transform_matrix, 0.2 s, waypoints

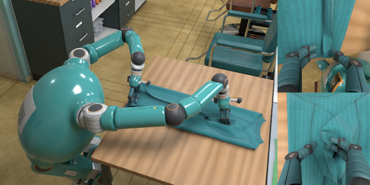R 743 -274 150, 31 -12 -94, -59 -80 -9, 35, tips 0 -27 145, 12 25 146, -12 25 146. L 328 -15 145, -23 -30 -93, -57 -74 37, 35, tips 0 27 146, 12 -25 147, -12 -26 147. Base. Camera -13 -1171 1211, 24 73 -64, 95 -30 1
right matrix: 0.744 -0.594 0.306 0.743 -0.588 -0.800 -0.123 -0.274 0.318 -0.088 -0.944 0.150; gripper: 0.035; thumb: 0.000 -0.027 0.145; index: 0.012 0.025 0.146; middle: -0.012 0.025 0.146
left matrix: 0.793 -0.565 -0.226 0.328 -0.609 -0.736 -0.295 -0.015 0.001 0.372 -0.928 0.145; gripper: 0.035; thumb: 0.000 0.027 0.146; index: 0.012 -0.025 0.147; middle: -0.012 -0.026 0.147
base: 0.000 0.000 0.000

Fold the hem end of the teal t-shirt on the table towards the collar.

right matrix: 0.744 -0.593 0.307 0.748 -0.587 -0.800 -0.123 -0.268 0.318 -0.089 -0.944 0.151; gripper: 0.034
left matrix: 0.793 -0.565 -0.226 0.333 -0.609 -0.736 -0.295 -0.008 0.000 0.372 -0.928 0.146; thumb: 0.000 0.028 0.145; middle: -0.012 -0.025 0.147
